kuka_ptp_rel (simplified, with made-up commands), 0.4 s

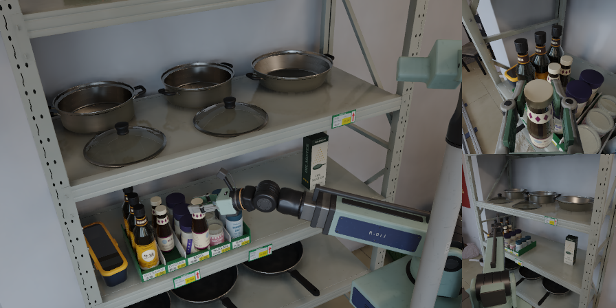R joints -50 100 16 16 -4 -26 4, 510 533 257, 64 71 -28, 74 -67 0, 34. Torso joints 628. Base. Camera -533 889 1075, 78 -36 -51, -44 -89 -5

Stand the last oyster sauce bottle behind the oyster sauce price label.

PTP_REL {A1 -6.42, A2 -1.00, A3 17.9, A4 17.9, A5 -31.73, A6 -9.53, A7 32.86}
GRIP(0.0)
